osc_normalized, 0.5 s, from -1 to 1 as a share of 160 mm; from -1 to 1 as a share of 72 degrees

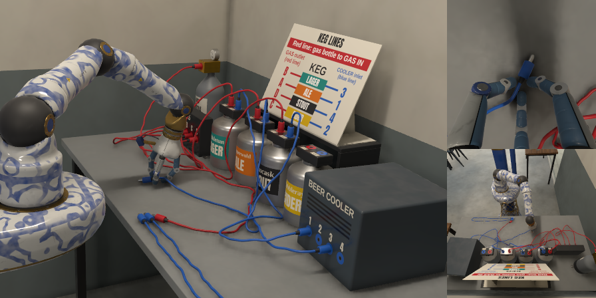R 497 358 780, -21 18 -96, 61 79 1, 22, tips 0 -19 146, 16 10 147, -17 10 146. Base. Camera -122 -1206 1478, 45 83 -33, 89 -46 6

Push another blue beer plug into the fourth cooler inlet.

[0.001, 0.001, -0.005, 0.000, 0.000, 0.000, 0.82, 0.000, 0.025, 0.000, -0.036, -0.022, 0.004, 0.024, -0.019, 0.001, 0.000, 0.000, 0.000]
